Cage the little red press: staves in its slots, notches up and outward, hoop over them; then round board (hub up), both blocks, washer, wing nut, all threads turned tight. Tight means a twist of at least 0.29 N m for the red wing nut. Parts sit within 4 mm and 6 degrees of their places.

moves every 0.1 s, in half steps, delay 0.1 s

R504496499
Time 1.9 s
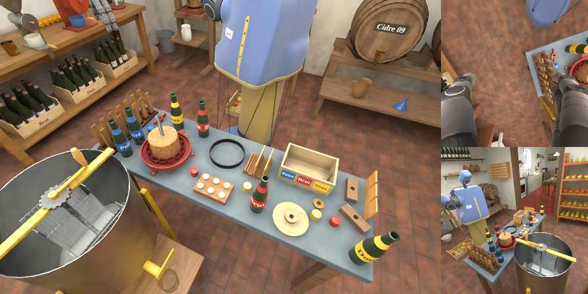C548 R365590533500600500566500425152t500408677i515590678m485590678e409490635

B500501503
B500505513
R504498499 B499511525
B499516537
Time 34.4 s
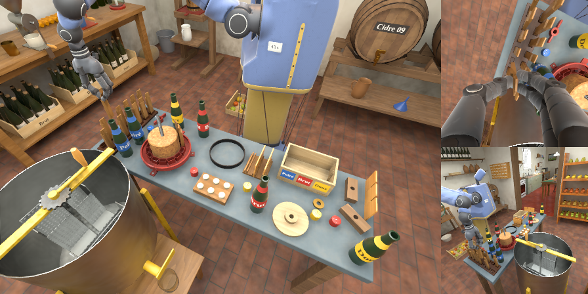C548 R372635456502600499600498492003t500487676i515513678m485514678e409519556

R580398468500418500500
R591412462502416499500
R596428459500416500500
R598440458500416500500
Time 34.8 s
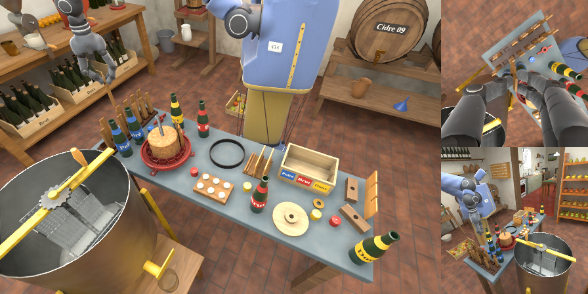C548 R391611447501600501582498558003t500487676i515513678m485514678e425495549

R602450459499416498500e526472475
R604458456499416498500e511486475
R604466456499414498500e498500473
R607472455499416498500e500496468
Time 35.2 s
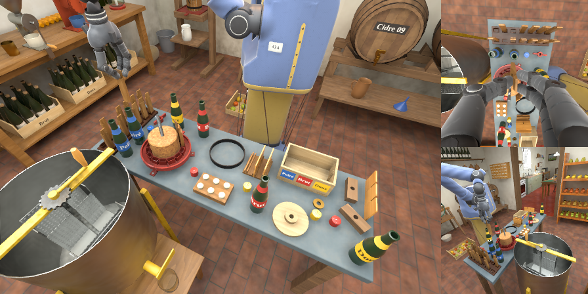C548 R413601437499600502530498595003t500487676i515513678m485514678e431489544

R609482454499416498500e504496461
R611488452499416498500e499502456
R616504450499414496500e490512449
R616516450499416496500e485518440
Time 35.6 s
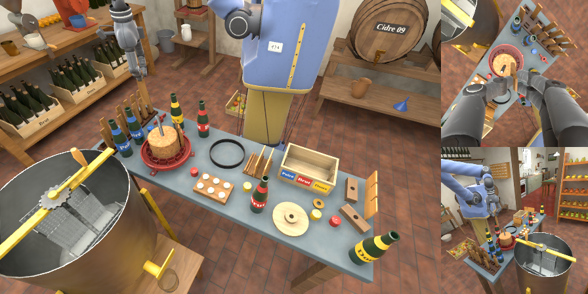C548 R434598428498600502474498597003t500487676i515513678m485514678e433487537

R611538452499418498500e491514432
R604562456499420496500
R581588465499426496500
R554610478499434496500e477538434
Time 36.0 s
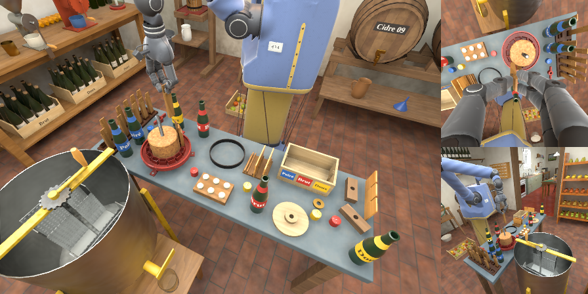C548 R458606418498600501422498562003t500487676i515513678m485514678e434487521

R527620491497446497500e442576443
R508618498497458497500e435582456
R499604503497478497500
R501586504
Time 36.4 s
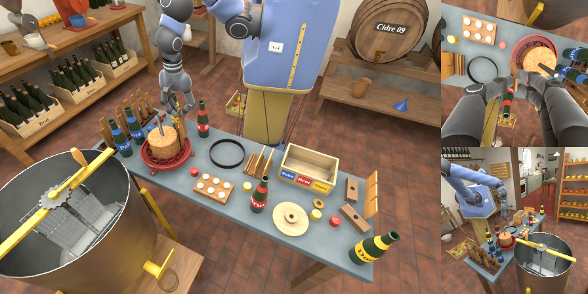C548 R465632414499600501403499524003t500487676i515513678m485514678e427498507

R505566503
R503550503
R501526502
hold
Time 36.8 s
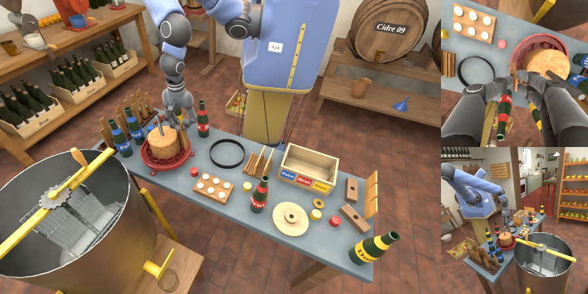C548 R465648414500600500402500522003t500487676i515513678m485514678e424505500

hold
hold
R486500502502504499500
R470502505504508499500
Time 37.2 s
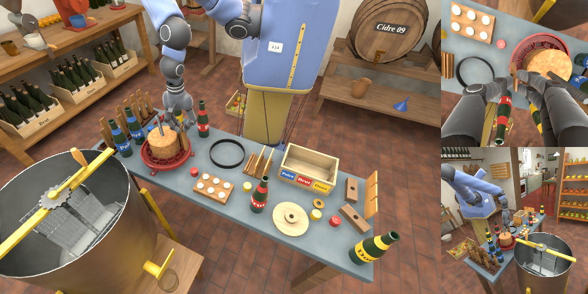C548 R465649415500600500402500522003t500487676i515513678m485514678e423506500

R470504505
R481504506
R493504504
R499504503501500502500
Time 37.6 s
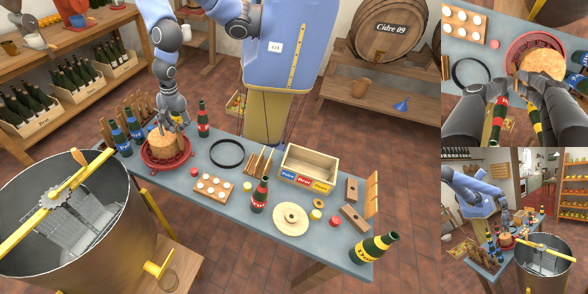C548 R459651415501600502403500525003t500487676i515513678m485514678e421508502

R503506501
R503508501
R503510501
R503512501i500494499m500493498
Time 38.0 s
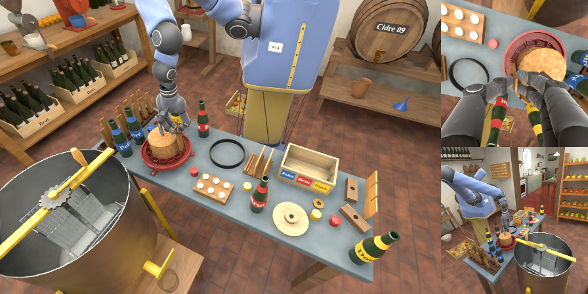C548 R458653415500600502403500525003t500487676i515513678m485514678e421509500

R504514501
R504514501
R504514501
R505510503501500502500
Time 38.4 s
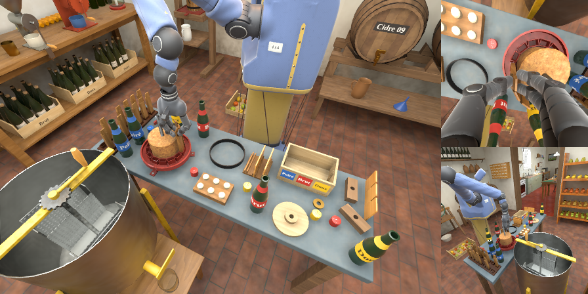C548 R459656415500600502403499525003t500487677i515513679m485513678e421510498

R505504503
hold
R503498501
hold
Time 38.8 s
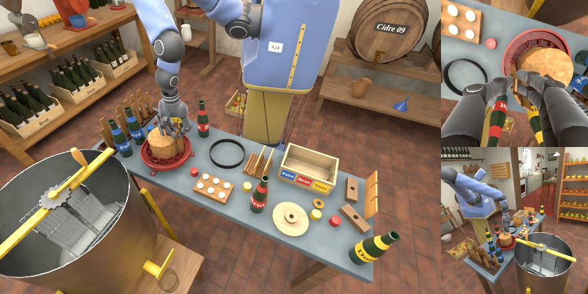C548 R459658415499600503403499525003t500487677i515512679m485513678e421510496

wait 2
Rt500504499i500497499m500497499
Rt500501500i500499500m500499500
Rt500499500i500502500m500502500
Rt500497500i500503500m500503500
Rt500496499i500504499m500504499
Rt500493500i500507500m500506500
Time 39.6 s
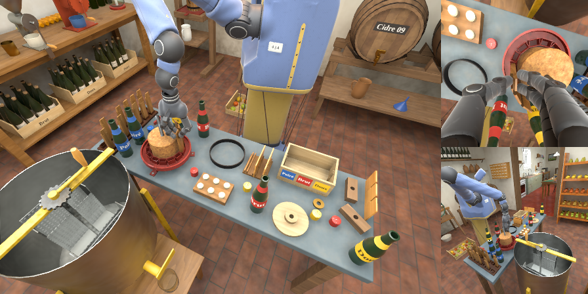C548 R459658415499600503403499525007t500485677i515514679m485515678e421510496

Rt500494500i500505500m500504500
hold
hold
hold
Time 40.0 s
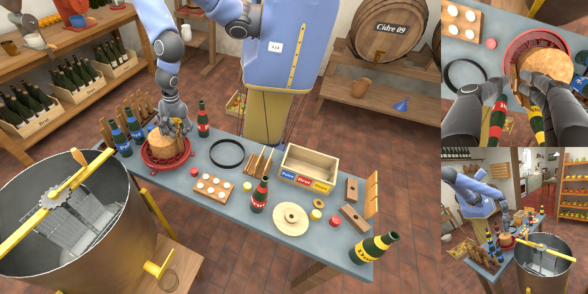C548 R459658415499600503403499525019t500478677i515520679m485520678e421510496

R503484501
R503460501e497494518
R503434501
R501412504
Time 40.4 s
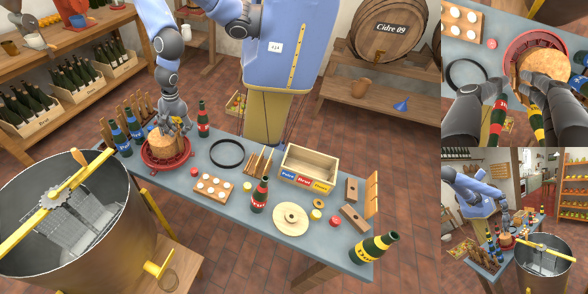C548 R459655415499600502403499525019t500478677i515520679m485520678e421509498

R495394504
R478382505500502500500t500501500
R448396508499504498500
R408426515499506498500e483502566
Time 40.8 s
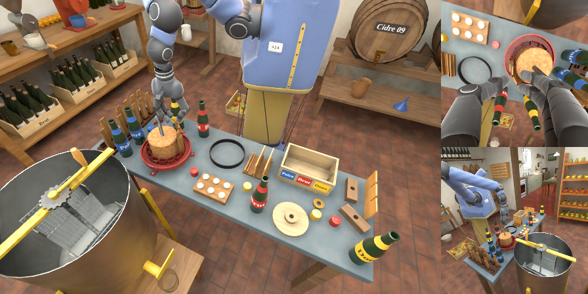C548 R457633416500600502403499526019t500478677i515520679m485520678e424500510

R380458518499506496500
R370484521499506496500
R370500521499508498500
R370510521499508498500
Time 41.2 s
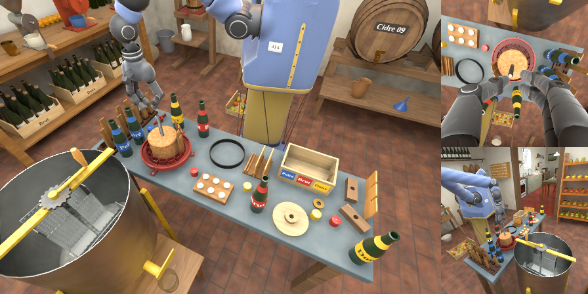C548 R433622419504600500405503530019t500479677i515520679m485520678e419503525

R370520521499508498500
R370528521499508498500e470540512
R374538520498506501500e468546506
R375548521498506501500
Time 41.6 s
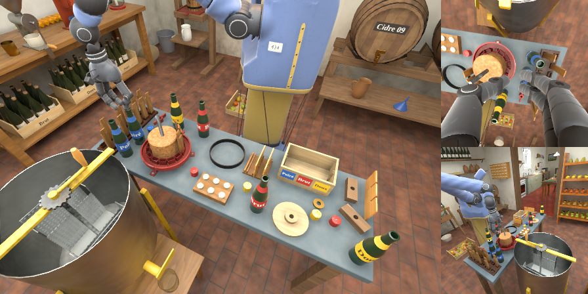C548 R404626423507600499407507536019t500479677i515520679m485520678e413510531

R385558520497506499500
R399566518498506501500
R423574514498506501500
R457578510
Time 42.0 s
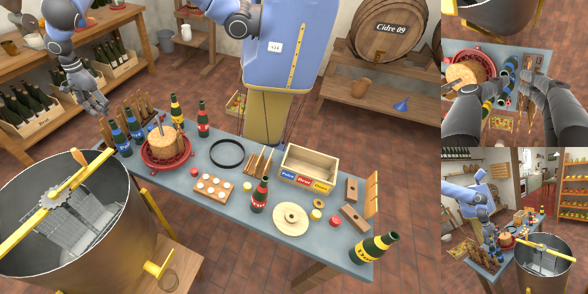C548 R379639426509600497409510539019t500479677i515520679m485520678e408519530

R485574505499504503500
R499560503
R503538501498502501500e482536495
hold
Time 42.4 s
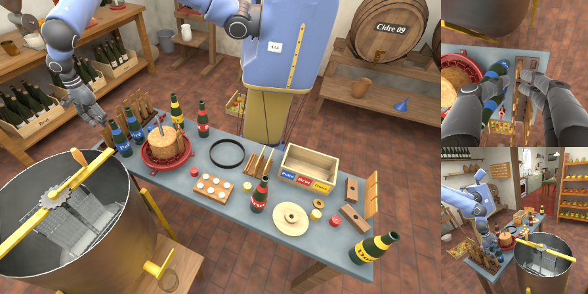C548 R372655427509599496410510542019t500479677i515520679m485520678e403527528

hold
R503496503
hold
R501506502501500502500
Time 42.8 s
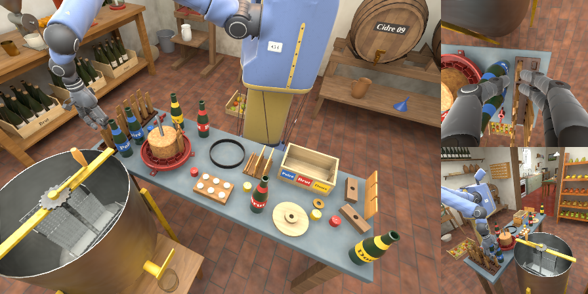C548 R373657427509599496410510543019t500479677i515520679m485520678e402529529

R496520501502498506500
R496530501502498506500
R501532502501500504500
R503528501
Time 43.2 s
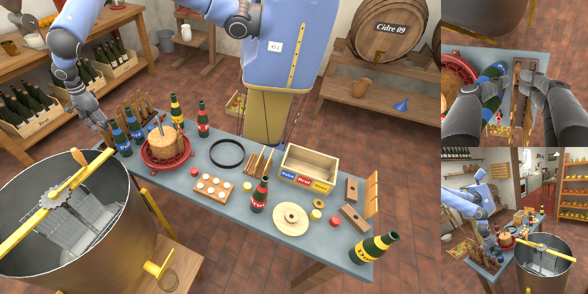C548 R372662427507600497410508542018t500479677i515520679m485520678e402530526

R503518503t500499500
R503508503t500499499
R503500501
hold
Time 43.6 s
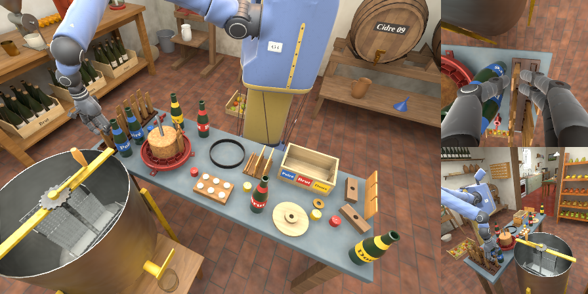C548 R372667427506600497410507542019t500479677i515520679m485520678e401533526

R503496501
hold
Rt500504501i500494500m500495500
hold
Ri500494500m500495500
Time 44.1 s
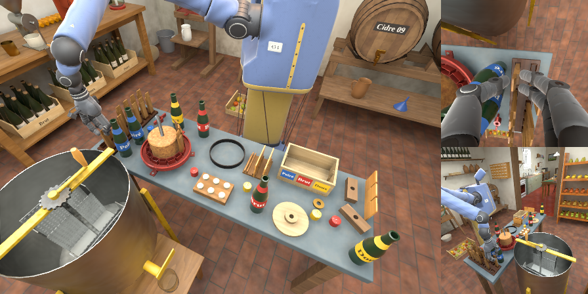C548 R372667427506600497410507542015t500480677i515518679m485518678e401533525

Rt500505500i500493500m500494500
Rt500506500i500494500m500495500
Rt500501500i500499499m500494500
Rt500503498i500496498m500498499
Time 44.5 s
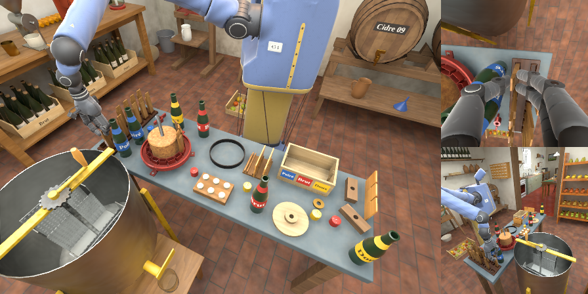C548 R372667427506600497410507542007t500484678i515513680m485513679e401533526

Rt500506497i500494497m500497498
R503484501t500507497m500497498
R503458501t500508497i500494498m500495498
R503426503500504500500t500508497
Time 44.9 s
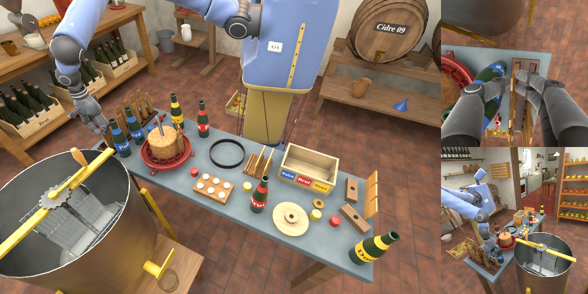C548 R371665427506600497410507542005t500484677i515511678m485512678e401532526

R505402503500510500500e514470512
R504386501501520502500i500494498m500494498e517464513
R503374501501530502500e523456507
R509364501503538501500e528450508
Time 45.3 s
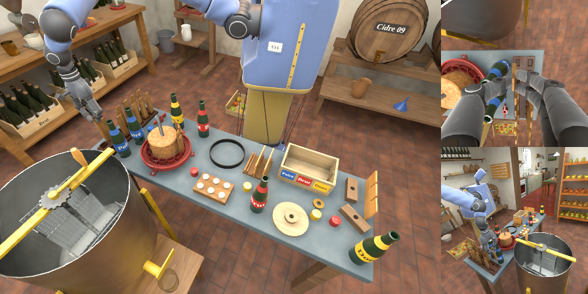C548 R372643427505600496415506552003t500485676i515511678m485512678e405524530

R521366506503542501500e528452508
R548380512503546501500e538438513
R581402518503548501500e550424519
R609430526504550501500e545434530
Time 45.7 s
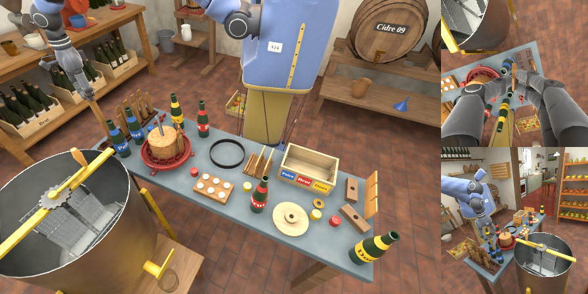C548 R379617429503600495436505577003t500485677i515511678m485512678e412512536

R626462531504552501500e520472538
R632492531502554499500e498506539
R631514529502554499500
R629530528503552497500e499504515
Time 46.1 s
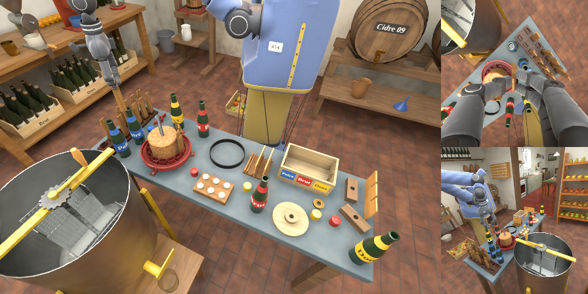C548 R405610435499600496471503596003t500485677i515511678m485512678e418503546

R627540529503550497500e506494504
R626548527503550497500e492510496
R622562528501548497500
R609574526501544497500
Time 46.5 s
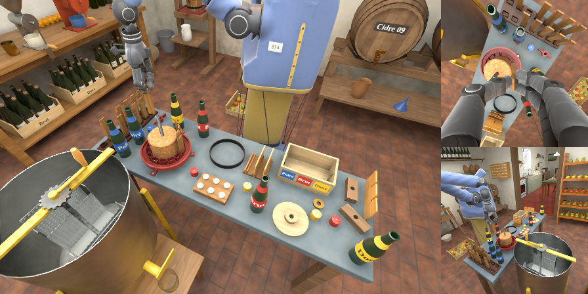C548 R432620441498600499509502600003t500485677i515511678m485512678e418503548

R593580522501538497500
R576582515501532496500
R556580511501526496500e459560463
R534570508501518497500e459560469
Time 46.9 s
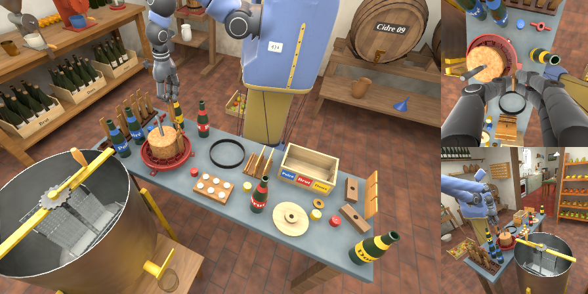C548 R450638445499600500536501593003t500485677i515511678m485512678e414509541

R516556505499510498500t500506498e472544479
R508536504499506498500
R505512503t500507497m500494497
Rt500506498m500495498
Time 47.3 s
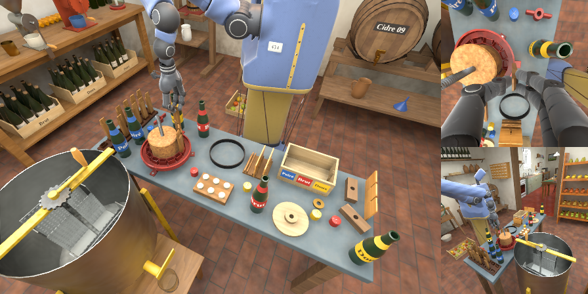C548 R453649446500600500543500590003t500485677i515511678m485511678e408517534

R503496501t500505498i500496498m500496498
hold
R498500494500502500500
R490506482499508503500
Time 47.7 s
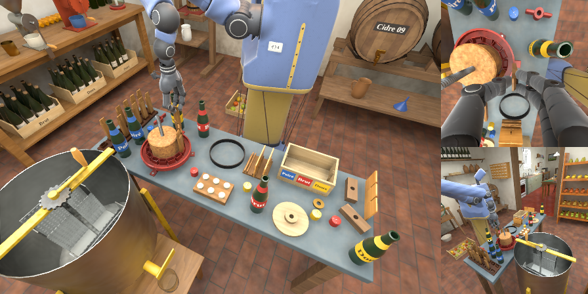C548 R453649446500600500543500590004t500485677i515511678m485512678e408517534

R486506475499510503500
R488502475
R491500480
R495500485
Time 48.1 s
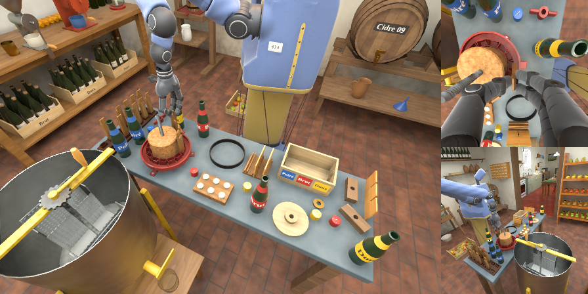C548 R450650440499600500547500588004t500485677i515511678m485512678e409517530

R496502489
R500504494
R502506499
R503506501
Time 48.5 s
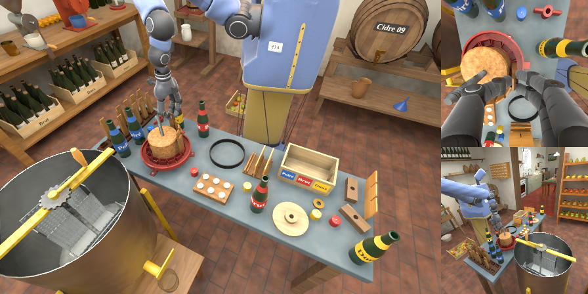C548 R449652438499600500547500588004t500485677i515511678m485512678e409517527

R503508501
R503510501
R503514501
R503516501502500499500
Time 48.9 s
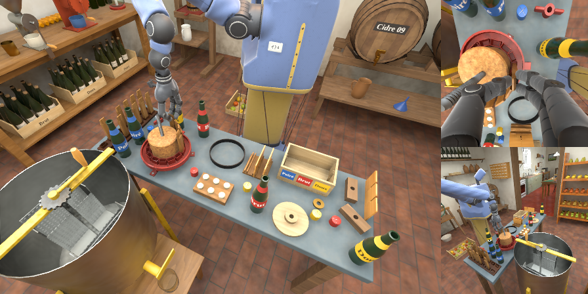C548 R449655438499600500547500588004t500485677i515511678m485512678e409518526

R503514501
R502512499
R500508500
hold
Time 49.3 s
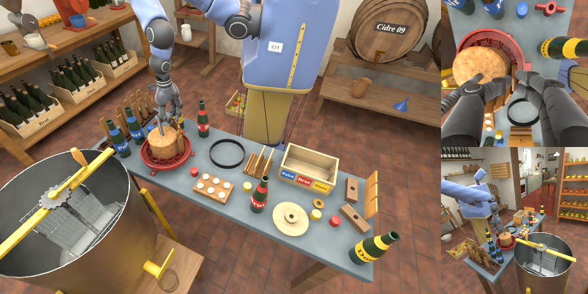C548 R449658438499600501547499588004t500485677i515511678m485512678e408519523

hold
hold
Rt500502499i500497499m500498499
Rt500499500i500499500m500499500
Rt500499500i500502500m500502500
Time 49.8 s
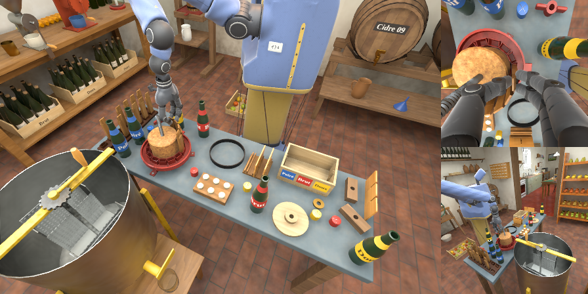C548 R449659438499600501547500588004t500485677i515511678m485512678e408519523

Rt500498500i500503500m500503500
Rt500497500i500504500m500504500
Rt500494500i500507500m500506500
Rt500496500
